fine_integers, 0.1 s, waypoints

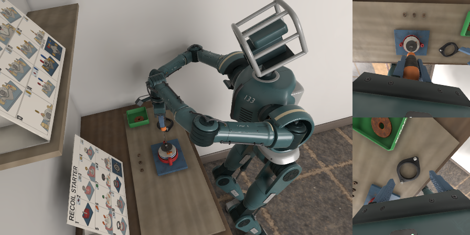R 420 -358 123, 1 -1 -100, -70 -71 0, 92. L 455 -89 261, 4 1 -100, -20 -98 -2, 29. Base. Camera 523 754 1030, -12 -74 -67, -97 24 -10
41962,-35840,12305,29040,-11923,130,9179,45527,-8923,26095,-31131,3178,-583,2891,0,0,0

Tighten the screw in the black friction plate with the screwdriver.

41888,-35793,12281,29053,-11999,119,9179,45534,-9014,26147,-30793,-5101,-496,53,-37,19,0
